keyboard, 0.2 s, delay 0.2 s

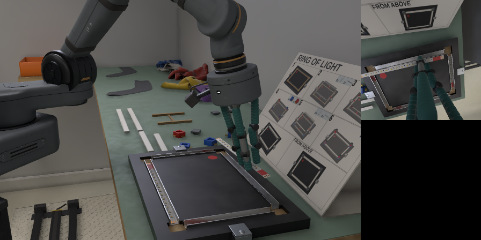R 146 305 690, 23 97 0, 70 -16 -70, 21. Base. Camera 381, 0 30 95, 100 0 0

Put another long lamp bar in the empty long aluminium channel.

> d1 f7 s2 x5
